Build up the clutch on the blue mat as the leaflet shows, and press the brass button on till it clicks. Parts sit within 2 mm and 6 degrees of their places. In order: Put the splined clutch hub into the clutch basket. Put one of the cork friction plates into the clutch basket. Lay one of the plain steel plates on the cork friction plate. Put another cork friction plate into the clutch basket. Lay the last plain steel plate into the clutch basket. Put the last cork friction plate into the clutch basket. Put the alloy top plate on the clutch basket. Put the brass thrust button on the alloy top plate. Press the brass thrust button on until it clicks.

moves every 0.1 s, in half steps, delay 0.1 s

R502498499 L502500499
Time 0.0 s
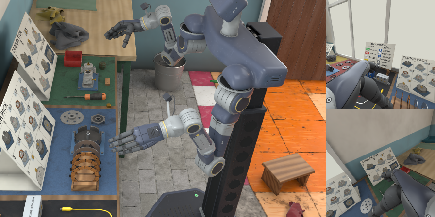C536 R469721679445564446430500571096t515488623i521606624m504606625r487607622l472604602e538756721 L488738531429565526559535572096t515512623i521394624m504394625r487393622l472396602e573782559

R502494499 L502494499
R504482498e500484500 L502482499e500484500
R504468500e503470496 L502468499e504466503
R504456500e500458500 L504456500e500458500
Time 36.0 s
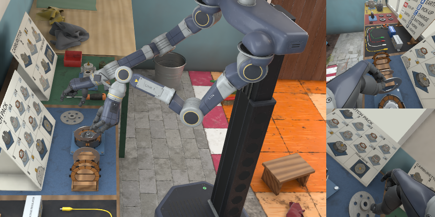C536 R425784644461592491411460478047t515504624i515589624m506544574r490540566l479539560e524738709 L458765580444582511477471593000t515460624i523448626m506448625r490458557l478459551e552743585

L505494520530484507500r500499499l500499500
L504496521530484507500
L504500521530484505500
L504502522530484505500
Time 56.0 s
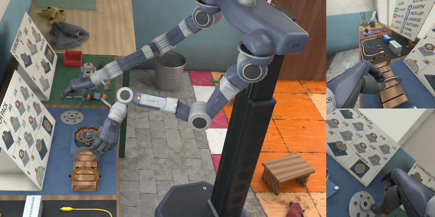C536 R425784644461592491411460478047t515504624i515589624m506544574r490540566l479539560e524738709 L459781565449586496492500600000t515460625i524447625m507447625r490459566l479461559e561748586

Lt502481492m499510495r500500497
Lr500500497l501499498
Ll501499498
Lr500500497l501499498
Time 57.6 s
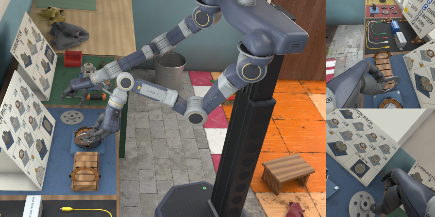C536 R425784644461592491411460478047t515504624i515589624m506544574r490540566l479539560e524738709 L459768574441579518474461588000t515459624i523447625m506448625r490458556l478458551e556745590

L505496531532486506500
L505500531530486507500
L505502531530484507500
L505502531532484506500
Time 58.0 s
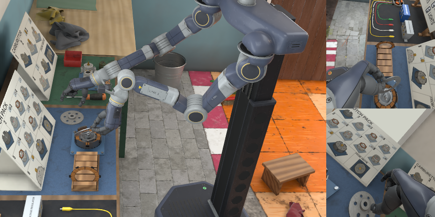C536 R425784644461592491411460478047t515504624i515589624m506544574r490540566l479539560e524738709 L459768582434570528467440573000t515459624i523447625m506448625r490458556l478458551e556744592

L505504531532486506500
L505508529530486507500
L505512529530484507500
L505514527530484507500
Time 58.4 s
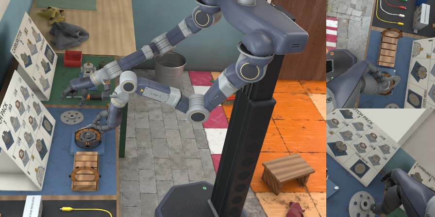C536 R425784644461592491411460478047t515504624i515589624m506544574r490540566l479539560e524738709 L459769589427558535463423552000t515459624i523447625m506448625r490458556l478458551e558745594

L503516523530486507500
L504520522530486507500
L505526520530486507500t501482493m499509496r500499500l500500499
L504530513525488505500
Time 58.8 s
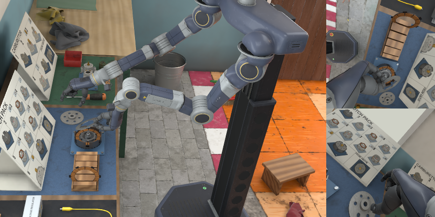C536 R425784644461592491411460478047t515504624i515589624m506544574r490540566l479539560e524737709 L459773595420546538463412528000t515459624i523447625m506448625r490458556l478458551e562747596

L504532509518492504500
L504520503
hold
hold
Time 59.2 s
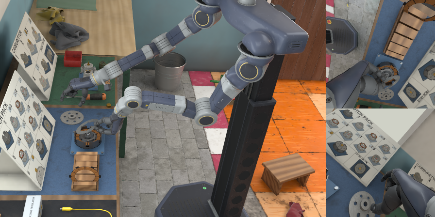C536 R425784644461592491411460478047t515504624i515589624m506544574r490540566l479539560e524738709 L459778597417539539464408516000t515459624i523447625m506448625r490457556l478458551e566749595

L502506499497500508500
L503516501496502515500
L504520500496504515500
L504518498496502511500
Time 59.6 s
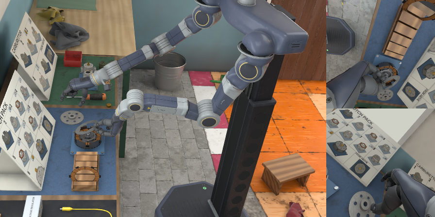C536 R425784644461592491411460478047t515504624i515589624m506544574r490540566l479539560e524738709 L459781597415534539471406519000t515459624i523447625m506448625r490457556l478458551e569751594

L504518498498500505500
L504518500
L504520500
L502516499t500486495i499506498m500506497
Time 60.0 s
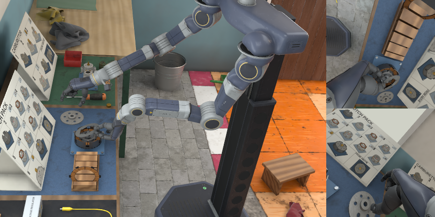C536 R425784644461592491411460478047t515504624i515589624m506544574r490540566l479539560e524737709 L459785597414532539474406520000t515459624i523447625m506448625r490457556l478458551e572752593

Lt500495498i500502499m500502499
Lt500501500i500499500m500499500
L504496498t500502500i500498500m500498500
L504494498t500503500i500496500m500497500
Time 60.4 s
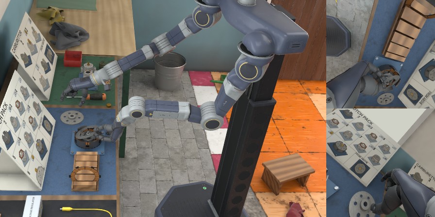C536 R425784644461592491411460478047t515504624i515589624m506544574r490540566l479539560e524737709 L459786597414532539474405520000t515461624i523446625m506447625r490457556l478458551e573752593

L504496498t500504500i500496500m500496500
L505498497t500505500i500495500m500493500r500502503l500501503
L511500495i500496500m500495500r500503504
L514502493r500502506l501502506
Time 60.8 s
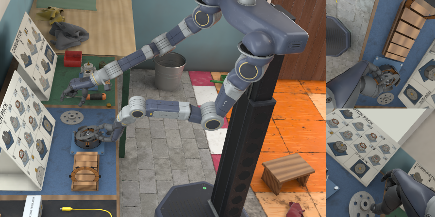C536 R425784644461592491411460478047t515504624i515589624m506544574r490540566l479539560e524737709 L459786597413532539474405520010t515466624i523440625m506441625r490458558l478459552e573752593

L515506495m500498500l501501503
L515506495
L513504494r500500502l500500502
L513504494i500501500m500501500r500500502
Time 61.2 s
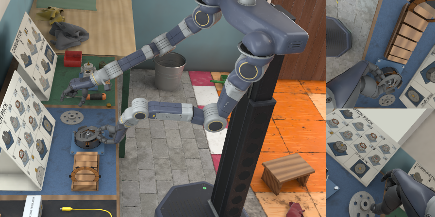C536 R425784644461592491411460478047t515504624i515589624m506544574r490540566l479539560e524737709 L462787596414532539474405520013t515467624i523439625m506438625r490460562l478460556e576753592

L513504494r500500502
L515502495r500500502l501500502
L519498493r500500502
L520496490
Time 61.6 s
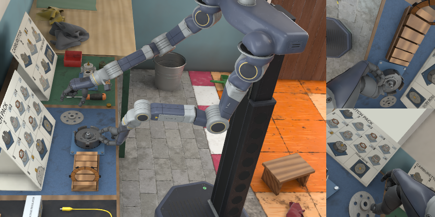C536 R425784644461592491411460478047t515504624i515589624m506544574r490540566l479539560e524737709 L465788594414532539474406520013t515467624i523440625m506439626r490460565l479461558e578754591

L521490489
L524486490
L517490494
hold
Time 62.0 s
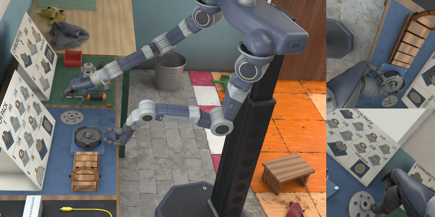C536 R425784644461592491411460478047t515504624i515589624m506544574r490540566l479539560e524737709 L469786593414532539474406520013t515467624i523440625m506439626r490460566l479461559e582755589

hold
hold
hold
L502478490493504499500
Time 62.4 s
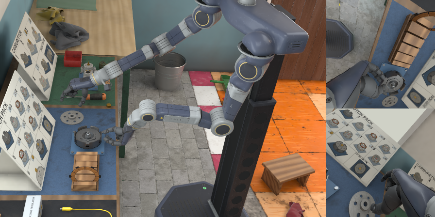C536 R425784644461592491411460478047t515504624i515589624m506544574r490540566l479539560e524737709 L469786592414532539474406520013t515467624i523440625m506439626r490460566l479461559e583755589

L502460481485508496500
L503458474477510494500
L502462468471512492500
L500466460469514491500
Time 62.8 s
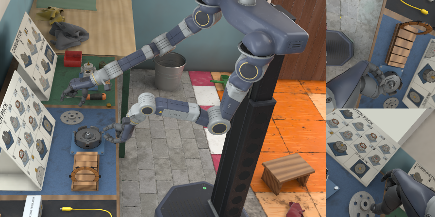C536 R425784644461592491411460478047t515504624i515589624m506544574r490540566l479539560e524737709 L470779588417540539472410534013t515467624i523440625m506439626r490460566l479461559e579754590

L500470455468514489500
L501472453469512491500
L501474448469512491500
L500478446469514491500
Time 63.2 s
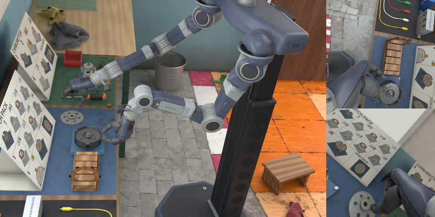C536 R425784644461592491411460478047t515504624i515589624m506544574r490540566l479539560e524737709 L470773578425556536471424558013t515467624i523440625m506439626r490460566l479461559e572752590

L499480445469514491500
L498484443469512491500
L498486443469512491500
L498488443469514491500
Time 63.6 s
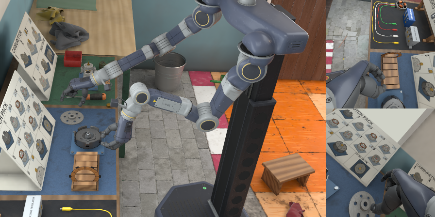C536 R425784644461592491411460478047t515504624i515589624m506544574r490540566l479539560e524737709 L469770565433569528473442577013t515467624i523440625m506439626r490460566l479461559e567751589

L496490444469514491500
L498494447469514491500
L497498450470512493500
L495502453468512494500
